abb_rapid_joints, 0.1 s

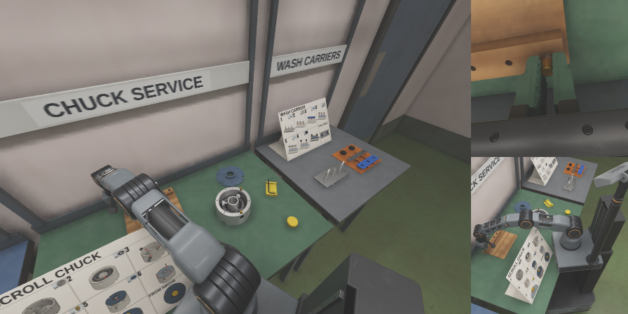R joints 7 71 47 -1 62 21, 677 -72 47, 0 -1 -100, 46 89 -1, 11. Torso joints 578. Base. Head -59 41. Camera -17 94 765, 39 -65 -65, -86 -51 0
MoveAbsJ [6.6,71.0,46.8,-0.5,62.3,21.3], vmax, fine, tool0;
g_MoveTo 10.6;
Set_torso [578.5];
Set_base [0.0,0.0,0.0];
Set_head [-59.3,40.8];

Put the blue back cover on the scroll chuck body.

MoveAbsJ [6.6,69.6,47.2,-0.5,63.5,21.3], vmax, fine, tool0;
g_MoveTo 0.4;
